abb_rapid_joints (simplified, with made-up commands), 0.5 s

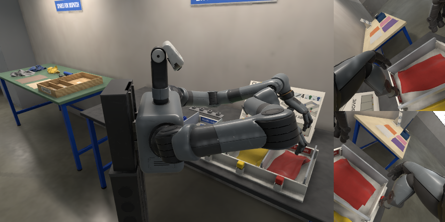R joints 104 47 -90 113 75 -94 122, 561 -31 197, -1 -1 -100, 80 -59 0, 71, tips 17 4 124, 28 91 125, 6 91 125, -16 89 121. L joints 58 43 -32 91 64 -79 8, 680 129 198, 0 0 -100, -80 60 0, 70, tips 17 -4 124, 28 -90 125, 6 -90 125, -16 -88 121. Torso joints 599. Base. Camera 78 -785 728, -1 90 -43, 100 -1 -4
T_ROB_R: MoveAbsJ [104.3,47.0,-90.1,112.9,75.0,-94.5,122.5], v10, fine, tool0;
T_ROB_R: g_MoveTo 70.6;
T_ROB_R: Set_thumb [17.1,3.7,123.6];
T_ROB_R: Set_index [27.6,90.7,124.7];
T_ROB_R: Set_middle [5.6,90.8,124.6];
T_ROB_R: Set_ring [-16.4,89.4,121.3];
T_ROB_L: MoveAbsJ [57.9,43.4,-32.2,91.4,64.4,-79.1,7.8], v10, fine, tool0;
T_ROB_L: g_MoveTo 70.2;
T_ROB_L: Set_thumb [16.6,-3.8,123.7];
T_ROB_L: Set_index [27.5,-90.4,125.3];
T_ROB_L: Set_middle [5.6,-90.5,124.7];
T_ROB_L: Set_ring [-16.3,-88.4,121.5];
Set_torso [598.9];
Set_base [0.0,0.0,0.0];

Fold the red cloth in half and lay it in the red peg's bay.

T_ROB_R: MoveAbsJ [104.4,54.2,-88.8,122.3,74.2,-93.8,120.6], v80, fine, tool0;
T_ROB_R: g_MoveTo 96.0;
T_ROB_R: Set_thumb [17.1,-12.3,121.6];
T_ROB_R: Set_index [28.6,105.7,123.7];
T_ROB_R: Set_middle [5.6,106.8,124.6];
T_ROB_R: Set_ring [-18.4,106.9,120.5];
T_ROB_L: MoveAbsJ [53.8,48.4,-30.3,101.8,63.4,-81.2,16.0], v100, fine, tool0;
T_ROB_L: g_MoveTo 96.0;
T_ROB_L: Set_thumb [16.6,13.2,121.7];
T_ROB_L: Set_index [28.5,-105.4,123.3];
T_ROB_L: Set_middle [5.6,-107.5,124.7];
T_ROB_L: Set_ring [-18.4,-107.4,120.5];
Set_torso [599.8];
